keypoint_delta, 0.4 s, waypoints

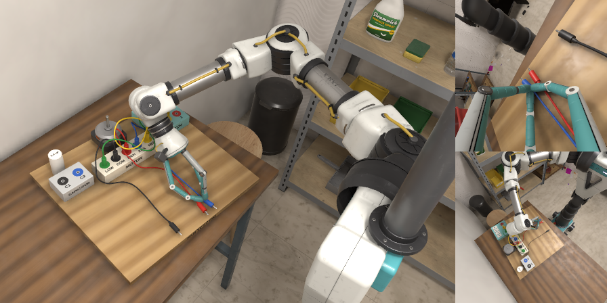R 60 953 690, 57 71 -42, -57 71 42, 0, tips 0 -7 196, 6 1 196, -7 2 197. Camera 1807, 10 74 67, 99 -13 0

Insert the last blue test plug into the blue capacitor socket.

R499506499512485492489514509t500492503i510508504m492507504
